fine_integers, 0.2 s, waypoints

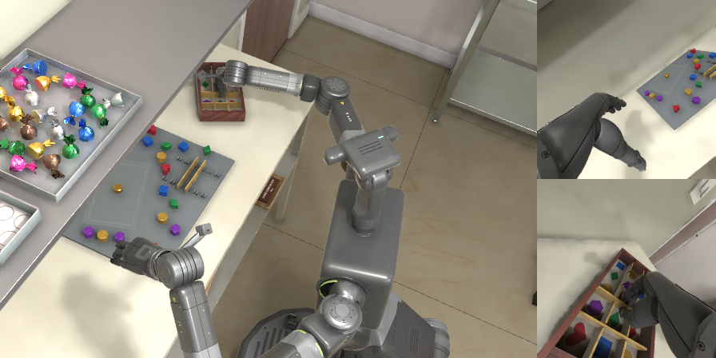R 550 -589 35, 4 -3 -100, 40 -92 4, 0, tips 15 39 124, 23 53 125, 6 52 125, -10 43 56, -22 42 51. L 495 238 267, 6 -17 -98, -94 33 -11, 96, tips 15 12 123, 21 -106 124, 4 -106 125, -13 -107 122, -28 -104 102. Base. Camera 217 907 1495, 5 -63 -77, -96 -24 13
55021,-58856,3532,30420,6288,464,0,1482,3897,12353,2293,5279,12475,645,5227,12456,-1000,4306,5551,-2194,4204,5066,49476,23845,26708,17675,-25190,2728,9600,1506,1200,12308,2109,-10566,12423,399,-10620,12530,-1253,-10689,12154,-2813,-10438,10222,0,0,0

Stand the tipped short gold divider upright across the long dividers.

55098,-58813,2920,30423,6292,462,0,1598,4854,12033,2193,4779,12280,587,4682,12186,-1013,4333,5537,-2156,4203,5059,49488,23814,26709,17674,-25186,2725,9600,1506,1200,12308,2109,-10566,12423,399,-10620,12530,-1253,-10689,12154,-2813,-10438,10222,17,0,2
